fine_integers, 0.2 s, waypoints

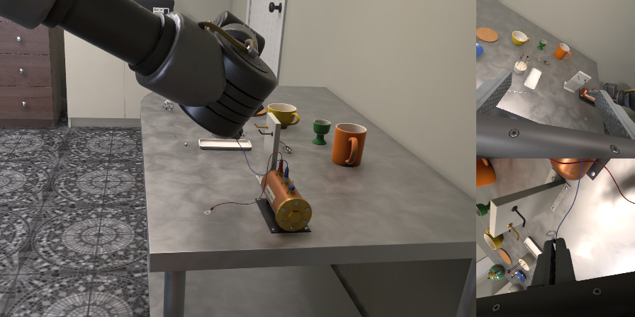R 632 36 943, 52 32 -79, -69 -38 -61, 3. L 454 424 1209, 84 -37 -40, -26 -92 30, 110. Camera 72 -834 1298, 51 78 -37, 85 -52 8
63192,3588,94329,-21819,12743,-4090,315,45444,42420,120901,23388,-983,14280,11000

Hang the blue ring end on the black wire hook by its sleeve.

65535,5005,94511,-23611,9929,-5299,0,45399,42374,120931,23390,-962,14293,11000
